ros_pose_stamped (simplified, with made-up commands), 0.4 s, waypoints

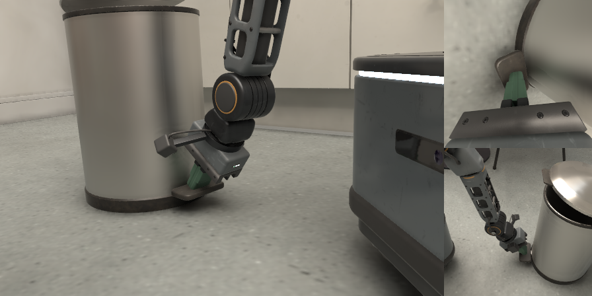R 439 -390 51, 39 -46 -80, 52 -61 60, 0. Camera 442 299 259, -6 -97 -22, -100 8 -5
pose: {position: {x: 0.4385, y: -0.3896, z: 0.0514}, orientation: {x: 0.890, y: 0.328, z: 0.106, w: 0.299}}
gripper: {position: 0.0000}

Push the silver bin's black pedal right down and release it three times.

pose: {position: {x: 0.4369, y: -0.3884, z: 0.0282}, orientation: {x: 0.891, y: 0.329, z: 0.104, w: 0.295}}
gripper: {position: 0.0013}
